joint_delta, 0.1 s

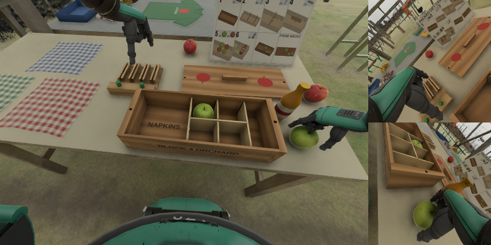R joints 66 108 -79 122 113 -36 -42, 369 -374 50, 1 -1 -100, 75 66 0, 60, tips 15 -5 124, 15 98 126, 6 44 74, -10 40 66, -22 39 59. L joints 105 55 -86 105 77 -67 34, 558 158 209, -1 0 -100, -94 35 1, 65, tips 15 7 124, 15 -101 125, 6 -44 74, -10 -40 66, -22 -39 59. Torso joints 233. Base. Head 3 49. Camera 135 4 452, 55 3 -83, 5 -100 -1

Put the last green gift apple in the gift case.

R497496496497498507497500t500500500i500500500m500500500r500500500l500500500 L500500500500500500500499t500500500i500500500m500500499r499500500l500500500
